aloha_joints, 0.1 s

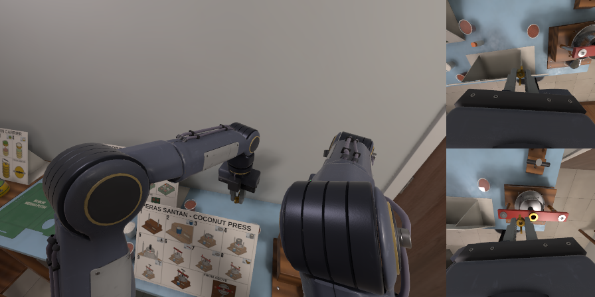R joints -60 44 -90 95 27 76 -31, 441 -249 321, 0 0 -100, 0 -100 0, 17. L joints -42 35 -12 81 -11 75 15, 454 1 324, 0 0 -100, -35 -94 0, 17. Torso joints 572. Base. Camera 62 8 802, 80 8 -59, 10 -100 0
[-0.733, 0.608, -0.206, 1.422, -0.189, 1.313, 0.261, 0.15, -1.047, 0.766, -1.574, 1.657, 0.475, 1.320, -0.541, 0.15, 0.572, 0.000, 0.000, 0.000]

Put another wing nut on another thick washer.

[-0.731, 0.605, -0.206, 1.424, -0.189, 1.311, 0.259, 0.07, -1.049, 0.768, -1.574, 1.657, 0.476, 1.321, -0.539, 0.08, 0.572, -0.002, -0.046, -0.072]
